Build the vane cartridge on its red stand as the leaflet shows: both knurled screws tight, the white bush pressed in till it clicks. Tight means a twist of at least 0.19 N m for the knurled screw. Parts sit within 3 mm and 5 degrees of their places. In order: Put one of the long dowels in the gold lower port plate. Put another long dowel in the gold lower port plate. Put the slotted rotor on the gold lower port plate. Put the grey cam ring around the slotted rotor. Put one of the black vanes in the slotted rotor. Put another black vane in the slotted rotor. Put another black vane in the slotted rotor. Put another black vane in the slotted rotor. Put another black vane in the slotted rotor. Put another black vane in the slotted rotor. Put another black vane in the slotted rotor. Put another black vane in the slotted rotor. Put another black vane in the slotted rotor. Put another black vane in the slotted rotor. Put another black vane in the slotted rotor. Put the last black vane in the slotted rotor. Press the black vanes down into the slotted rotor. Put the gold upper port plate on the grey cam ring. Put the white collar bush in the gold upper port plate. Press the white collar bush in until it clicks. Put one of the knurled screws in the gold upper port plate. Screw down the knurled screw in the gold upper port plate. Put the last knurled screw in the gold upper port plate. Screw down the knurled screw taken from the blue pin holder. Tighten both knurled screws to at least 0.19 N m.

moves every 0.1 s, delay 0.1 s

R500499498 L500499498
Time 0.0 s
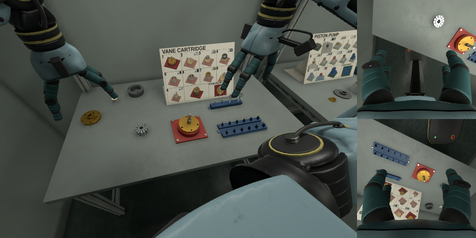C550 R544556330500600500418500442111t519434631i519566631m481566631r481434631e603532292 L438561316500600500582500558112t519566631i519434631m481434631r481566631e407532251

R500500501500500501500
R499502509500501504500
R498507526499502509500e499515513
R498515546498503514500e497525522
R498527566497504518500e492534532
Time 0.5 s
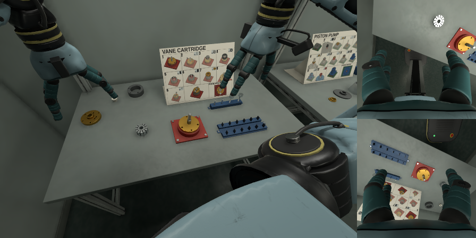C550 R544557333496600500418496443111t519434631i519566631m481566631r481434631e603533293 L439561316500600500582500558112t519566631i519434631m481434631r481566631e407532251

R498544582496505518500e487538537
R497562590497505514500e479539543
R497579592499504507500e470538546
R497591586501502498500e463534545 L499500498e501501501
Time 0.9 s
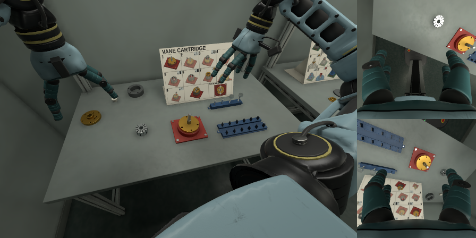C550 R543569358475597494418476448111t519434631i519566631m481566631r481434631e599546305 L438561316500600500582500558112t519566631i519434631m481434631r481566631e407532251

R499593575503500491500e459527543
R503585563505497484500e457519537
R508569551507495481500e459512531
R511550539508494481500e466506523
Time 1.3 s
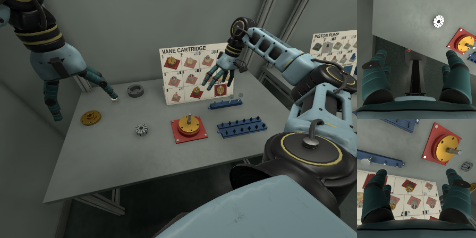C550 R543600385480598493417479448111t519434631i519566631m481566631r481434631e586556319 L438561315500600500582500558112t519566631i519434631m481434631r481566631e407533250

R510531527507495484500e474501516
R507516516506497489500
hold
hold
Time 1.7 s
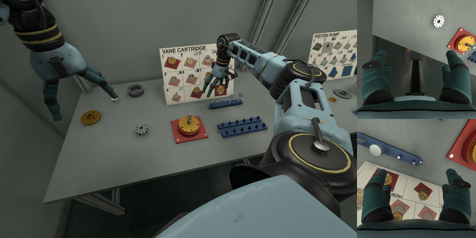C550 R547614396498600498418497442111t519434631i519566631m481566631r481434631e576557326 L439561315500600500582500558112t519566631i519434631m481434631r481566631e407532250

hold
hold
hold
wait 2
R500498497
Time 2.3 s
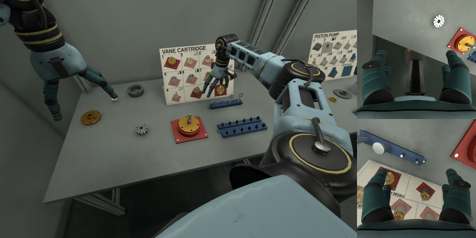C550 R547615397500600500418500442111t519434631i519566631m481566631r481434631e576557326 L439561315500600500582500558112t519566631i519434631m481434631r481566631e407532250

hold
hold
hold
R499502498t500504500i500495500m500495500r500505500 L494508496e495500496
R499507498t500512500i500488500m500488500r500512500 L488518494e488500490
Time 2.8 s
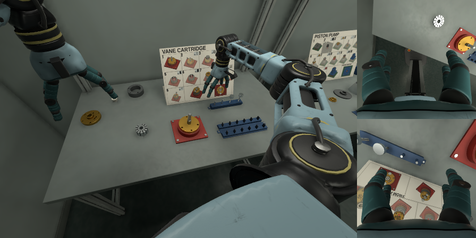C550 R547614397500600500418500442111t519434631i519566631m481566631r481434631e576557326 L439561315500600500582500558112t519566631i519434631m481434631r481566631e407532250

R499517498t500512500 L481530490e481500484
R499525498t500511500i500489500m500489500r500511500 L475539488e476506480
R500527498t500511500i500489500m500489500r500511500 L470548486
R500522498t500511500i500489500m500489500r500511500 L466554485
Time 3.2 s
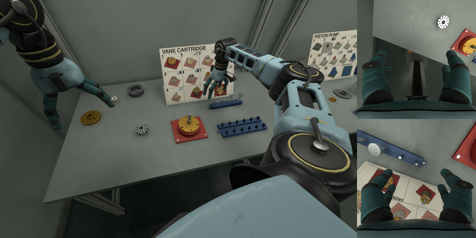C550 R547619397500600500418500442091t519447631i519554631m481554631r481446631e576558326 L433569313500600500582500558112t519566631i519434631m481434631r481566631e401533246

R500513498t500511500i500489500m500489500r500511500 L465556484
Rt500511500i500489500m500489500r500511500 L466555484
Rt500511500i500489500m500489500r500511500 L470548485
Rt500511500i500489500m500489500r500511500 L475540487
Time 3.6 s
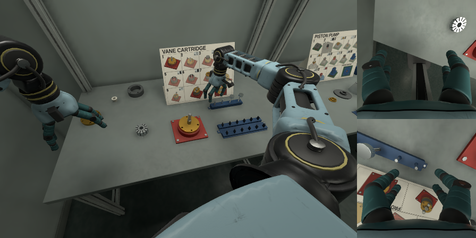C550 R547625397500600500418500442066t519460631i519542631m481542632r481458632e576560326 L422588309500600500582500558112t519566631i519434631m481434631r481566631e392541238

Rt500512500i500488500m500488500r500511500 L481530490
Rt500512500i500488500m500488500r500512500 L487521493
Rt500513499i500487499m500487499r500512499 L492512495
Rt500506499i500488499m500488499r500513499
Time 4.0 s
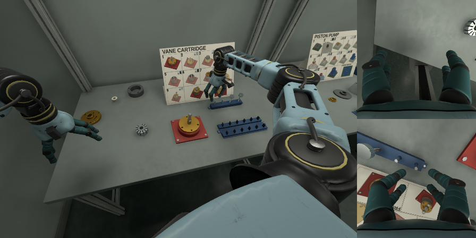C550 R547625397500600500418500442042t519472632i519531632m481531632r481469632e576560326 L415599306500600500582500558112t519566631i519434631m481434631r481566631e388547234

Rt500505500i500494500m500494500r500506500
Ri500495500m500495500r500505500
Rt500504499i500494498m500494498r500505498
Rt500513495i500481492m500481492r500519492
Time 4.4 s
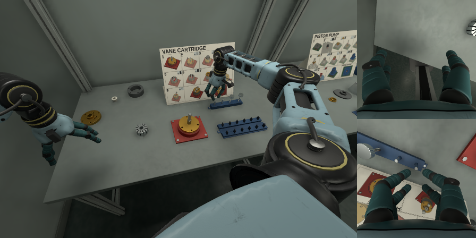C550 R547625397500600500418500442021t519482631i519519631m481519631r481481631e576560326 L414601305500600500582500558112t519566631i519434631m481434631r481566631e388547233

Rt500501500i500499500m500499500r500501500
Rt500497502
Rt500493503
Ri500505502m500505502
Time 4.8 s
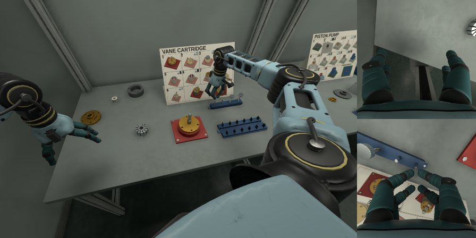C550 R547625397500600500418500442009t519486630i519512629m481512629r481487629e576560326 L414601305500600500582500558112t519566631i519434631m481434631r481566631e388547233

Rt500499500
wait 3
L499499498
hold
hold
L500499498
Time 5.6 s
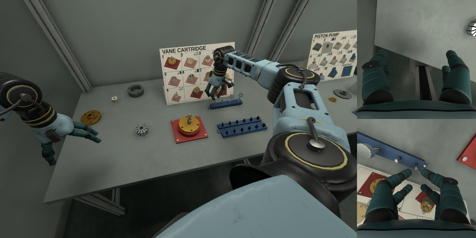C550 R547625397500600500418500442017t519483631i519517631m481517631r481483631e576560326 L414601305500600500582500558112t519566631i519434631m481434631r481566631e388547233

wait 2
R500504498
R500509498
R501514498
R501515498
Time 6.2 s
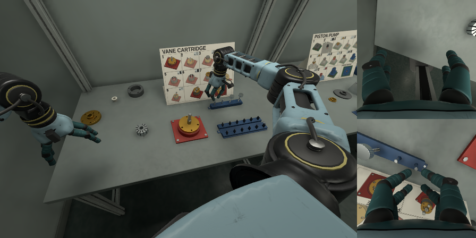C550 R547627397500600500418500442017t519483631i519517631m481517631r481483631e576561326 L414601305500600500582500558112t519566631i519434631m481434631r481566631e388547233

R500513498
R500510498
hold
hold
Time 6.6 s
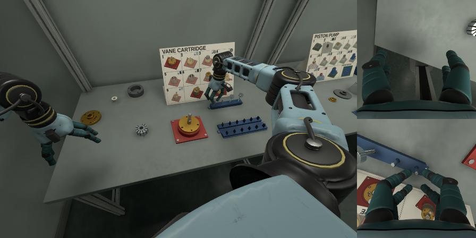C550 R547632397500600500418500442017t519483631i519517631m481517631r481483631e575562326 L414601305500600500582500558112t519566631i519434631m481434631r481566631e388547233

hold
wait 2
Rt500505500i500495500m500495500r500504500
R499499498
Rt500506500i500495500m500495500r500504500
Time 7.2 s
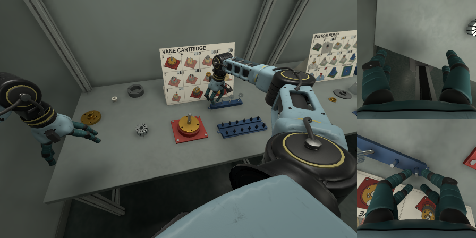C550 R547632397500600500418500442013t519485631i519515631m481515631r481485631e575562326 L414601305500600500582500558112t519566631i519434631m481434631r481566631e388547233

Rt500506500i500495500m500495500r500504500
Rt500506500i500495500m500495500r500504500
Rt500501500i500499500m500495500r500504500
Rm500495500r500504500
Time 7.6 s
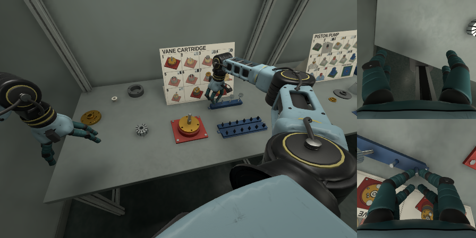C550 R547632397500600500418500442005t519491632i519512632m481509631r481489631e575562326 L414601305500600500582500558112t519566631i519434631m481434631r481566631e388547233

Rm500495500r500504500
Rr500504500
Rt500503498i500496498m500497498r500502499
Rt500507497i500490496m500492496r500508496
Rt500511495i500484493m500486492r500513493
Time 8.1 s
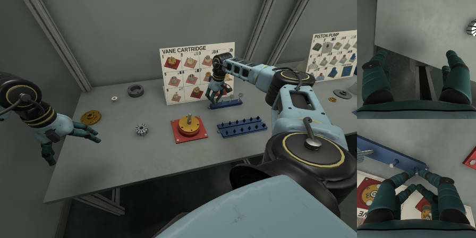C550 R547632397500600500418500442006t519490632i519512632m481506632r481492631e575562326 L414601305500600500582500558112t519566631i519434631m481434631r481566631e388547233

R500499499t500512495i500482492m500484492r500515492
Rt500511495m500485492
hold
hold
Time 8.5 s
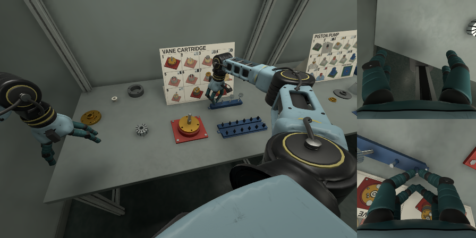C550 R547633397500600500418500442002t519492631i519510631m481504630r481493630e575562326 L414601305500600500582500558112t519566631i519434631m481434631r481566631e388547233

R500490498
R499479498
R496464495500497500500
R490456488500492500500 L500500498
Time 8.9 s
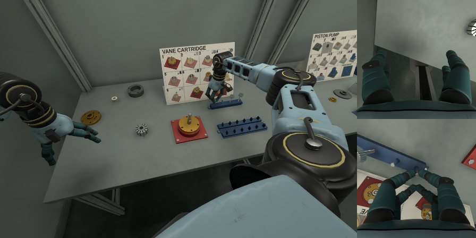C550 R547630397500600500418500442002t519492631i519510631m481504630r481493630e575561326 L414601305500600500582500558112t519566631i519434631m481434631r481566631e388547233

R476456475500486500500
R461461461500482500500
R450467450499479500500 L500499498501500500500
R446469446499478500500
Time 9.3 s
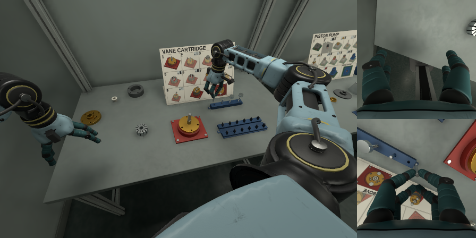C550 R540616390500600501426501432002t519492631i519510631m481504630r481493630e580558324 L414601305500600500582500558112t519566631i519434631m481434631r481566631e387547233

R445470444499477500500
R445471444499477500500
R444475443499477501500 L500500499
R444484443498477500500e481498512
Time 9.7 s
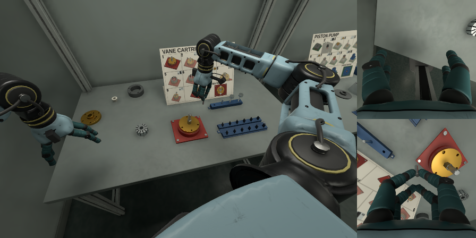C550 R522606373500600501446501416002t519492631i519510631m481504630r481493630e581556323 L414601305500600500582500558112t519566631i519434631m481434631r481566631e387547233

R446501446498477500500
R451520451499477500500
R463536462499480501500
R476543474499483501500
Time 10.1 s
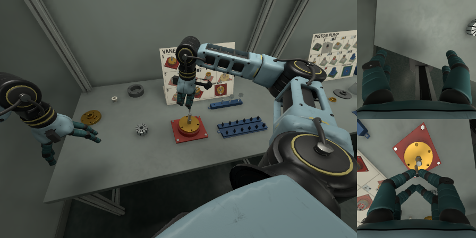C550 R504605356501600501470501405002t519492631i519510631m481504630r481493630e575556327 L414601305500600500582500558112t519566631i519434631m481434631r481566631e388547233

R487539485499487501500
R494531492499490501500
R498518496
R499508498
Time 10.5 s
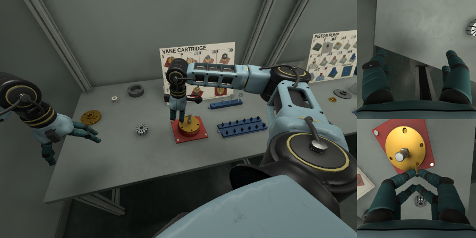C550 R498618349500600500487500401002t519492631i519510631m481504630r481493630e571560328 L414601305500600500582500558112t519566631i519434631m481434631r481566631e388547233

hold
hold
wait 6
R501499498
R502499496
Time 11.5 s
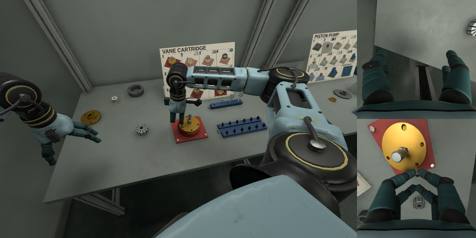C550 R498620349500600499489499401002t519492631i519510631m481504630r481493630e571561328 L414601305500600500582500558112t519566631i519434631m481434631r481566631e388547233

R503500496
hold
R501501498
R500502499
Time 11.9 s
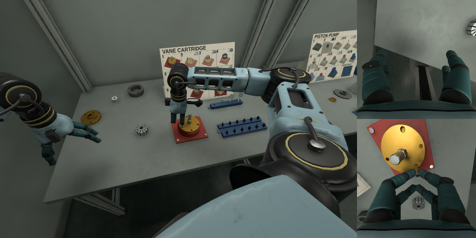C550 R498620348500600499489499401002t519492631i519510631m481504630r481493630e572561328 L414601305500600500582500558112t519566631i519434631m481434631r481566631e388547233

R500504499
R500505499
R500505499
R500505499
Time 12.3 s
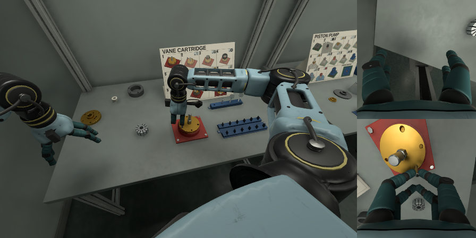C550 R498622348500600499489499401002t519492631i519510631m481504630r481493630e572561328 L414601305500600500582500558112t519566631i519434631m481434631r481566631e388547233

R500504499
hold
hold
hold
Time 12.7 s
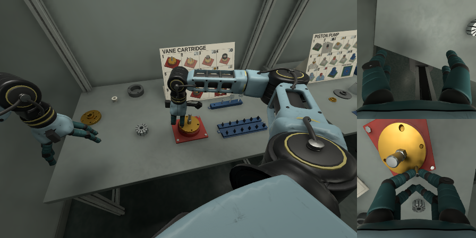C550 R498623348500600499489499401002t519492631i519510631m481504630r481493630e572562328 L414601305500600500582500558112t519566631i519434631m481434631r481566631e388547233

Rt500507497i500486494m500489494r500511495
Rt500502499i500495498m500496498r500504498
Rt500499500i500501500m500501500r500499500
Rt500497500i500503500m500503500r500497500
Rt500495500i500505500m500505500r500495500
Rt500492500i500508500m500510500r500493500
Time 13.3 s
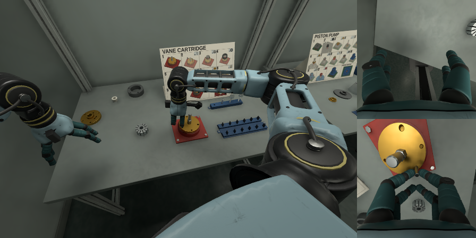C550 R498623348500600499489499401005t519490631i519512631m481506631r481492631e572562328 L414601305500600500582500558112t519566631i519434631m481434631r481566631e388547233

Rt500494500i500505500r500493500
Rt500497500i500502500m500507500
R500498498
R500490498501499500500
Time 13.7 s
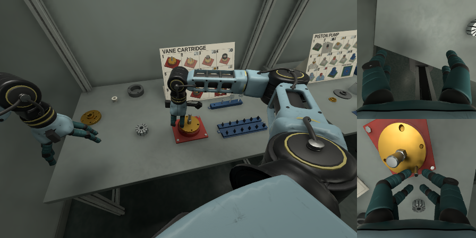C550 R498623348500600499489499401019t519483631i519518631m481515631r481485631e572562328 L414601305500600500582500558112t519566631i519434631m481434631r481566631e388547233

R501480499501498500500
R506468504500495500500r500499501
R514461510500492500500
R530466522500489500500
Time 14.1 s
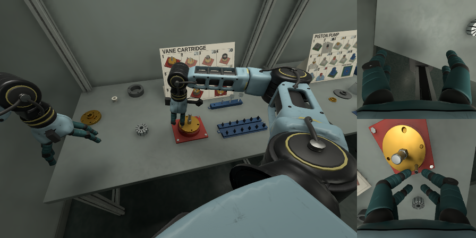C550 R499618348500600500491500400018t519483631i519517631m481517631r481483631e573560328 L414601305500600500582500558112t519566631i519434631m481434631r481566631e388547233

R546479534500486500500
R557494543500485499500
R562504547500485499500
R562511547500485499500
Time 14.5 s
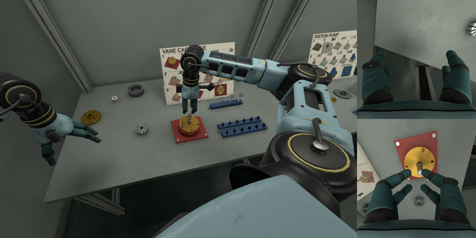C550 R512610358499600500506500400018t519483631i519517631m481517631r481483631e580557324 L414601305500600500582500558112t519566631i519434631m481434631r481566631e388547233

R562516547501485500500
R562520546501484500500
R562522546502485500500
R561522546502485499500
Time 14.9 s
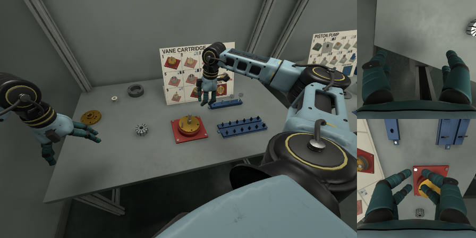C550 R532614374499600499523499403018t519483631i519517631m481517631r481483631e586557320 L414601305500600500582500558112t519566631i519434631m481434631r481566631e387547233

R558522544502486499500e493502506
R547527535501487499500
R533531525502490499500
R519531513502494499500
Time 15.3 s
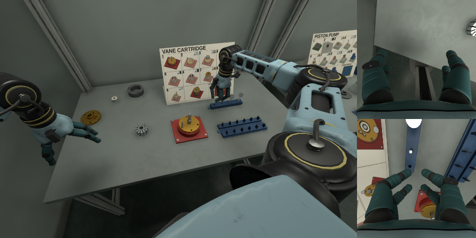C550 R552622389499600499540499408018t519483631i519517631m481517631r481483631e584558321 L414601305500600500582500558112t519566631i519434631m481434631r481566631e387547232

R508526505502497499500
R502516501
R500508499
hold
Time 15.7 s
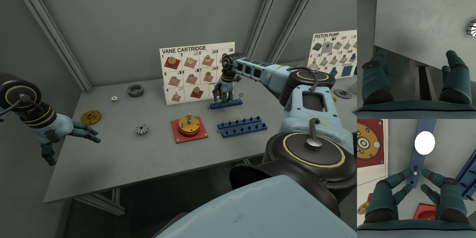C550 R557632393500600500545500411018t519483631i519517631m481517631r481483631e582560322 L414601305500600500582500558112t519566631i519434631m481434631r481566631e387547232

hold
hold
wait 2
Rt500504500i500495500m500496500r500506500
hold
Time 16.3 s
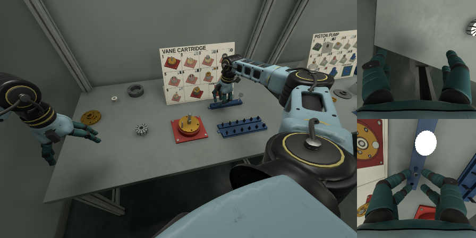C550 R557632393500600500545500411018t519483631i519517631m481517631r481483631e582560322 L414601305500600500582500558112t519566631i519434631m481434631r481566631e387547232

R499499499t500504500i500495500m500496500r500506500
Rt500505500i500494499m500496500r500506499
Ri500495500m500496500r500506500
R500498499t500505500i500495500m500496500r500506500
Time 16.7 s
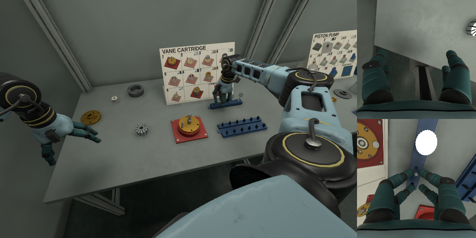C550 R557633393500600500545500411006t519488631i519511631m481512631r481490631e582560322 L414601305500600500582500558112t519566631i519434631m481434631r481566631e387547232

Rt500499500i500501500m500496500r500505500
Rt500499500m500496501
Ri500500499m500496500
Rt500503499i500496499m500498499r500503499
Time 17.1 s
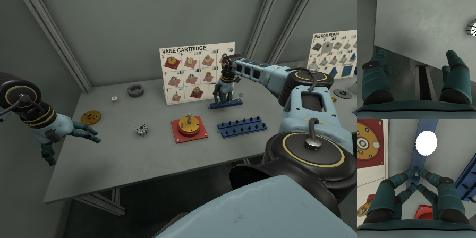C550 R557632393500600500545500411007t519488631i519512631m481508632r481494632e582560322 L414601305500600500582500558112t519566631i519434631m481434631r481566631e387547232

Rt500507497i500489496m500492495r500510495
Rt500511496i500484493m500487493r500515492
Rt500511495i500483492m500485492r500517491
hold
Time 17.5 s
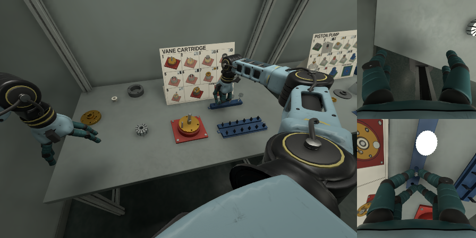C550 R557632393500600500545500411003t519490631i519509631m481507630r481496631e582560322 L414601305500600500582500558112t519566631i519434631m481434631r481566631e387547232

R500495499
R500487499r500515492
R499476498500497500500
R498466496500491500500
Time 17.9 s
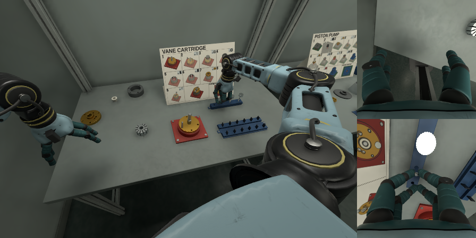C550 R557631393500600500545500411002t519491630i519509631m481507630r481496631e582560322 L414601305500600500582500558112t519566631i519434631m481434631r481566631e387547232

R493464488500482500500
R485467477500471500500
R477474465500462500500
R471479458499456500500
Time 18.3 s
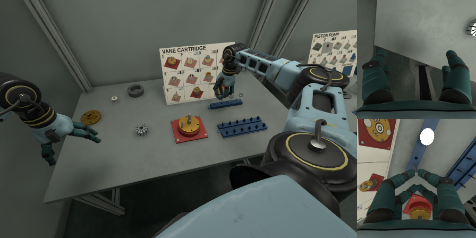C550 R554619389500600501564501423002t519491630i519509631m481507630r481496631e586557320 L414601305500600500582500558112t519566631i519434631m481434631r481566631e387547232

R469483454499454500500
R468485453499453500500
R468486453499454500500
R468486453499454500500
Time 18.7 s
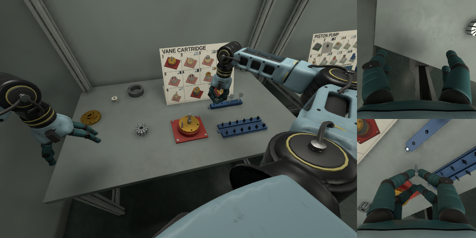C550 R545614377500600501592500460002t519491630i519509631m481507630r481496631e591555315 L414601305500600500582500558112t519566631i519434631m481434631r481566631e387547233

R467487452498454500500
R467488452498453500500
R468492453498454501500
R470499455499455501500
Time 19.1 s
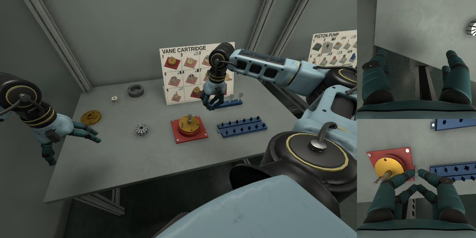C550 R534609361501600501599499512002t519491630i519509631m481507630r481496631e593554313 L414601305500600500582500558112t519566631i519434631m481434631r481566631e387547233

R475511463499462501500
R484524475499473500500
R491530487499485500500
R497529494
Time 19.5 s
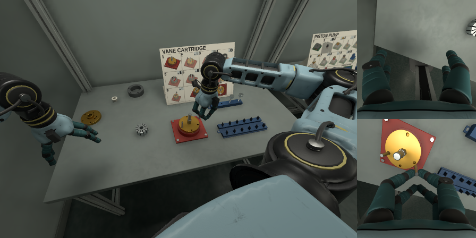C550 R525613349500600500582499557002t519491630i519509631m481507630r481496631e593554313 L414601305500600500582500558112t519566631i519434631m481434631r481566631e388547233

R499520498
R500510498500499501500
hold
hold
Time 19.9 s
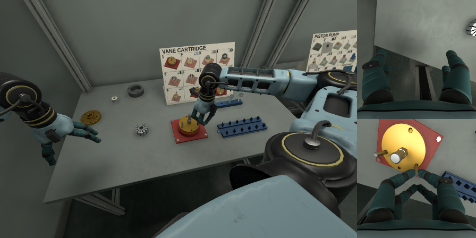C550 R524620348500600500580500560002t519491630i519509631m481507630r481496631e592555314 L414601305500600500582500558112t519566631i519434631m481434631r481566631e387547233

hold
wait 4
Rt500509497i500483492
hold
hold
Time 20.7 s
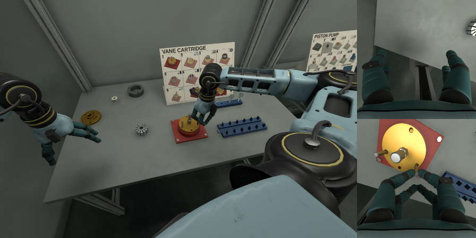C550 R524620348500600500580500560002t519491631i519509631m481507630r481496631e593555314 L414601305500600500582500558112t519566631i519434631m481434631r481566631e388547233

R500499499
R501500500
hold
R501500500
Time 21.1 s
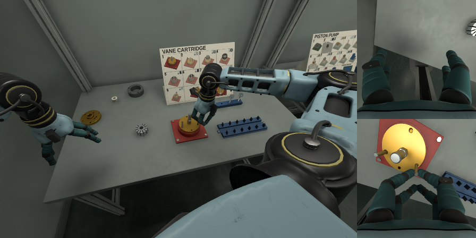C550 R524620348500600500580500560002t519490631i519509631m481507630r481496631e593555314 L414601305500600500582500558112t519566631i519434631m481434631r481566631e388547233

R500501499
R500502499
R500504499
R500505499
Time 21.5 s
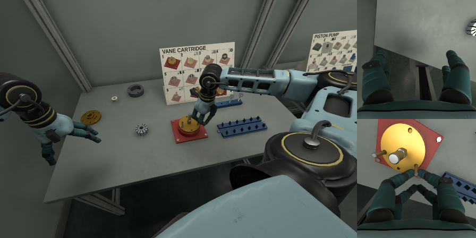C550 R525621348500600500580500560002t519490631i519509631m481507630r481496631e593555314 L414601305500600500582500558112t519566631i519434631m481434631r481566631e388547233

R500505499
R500505499
R500504499
hold
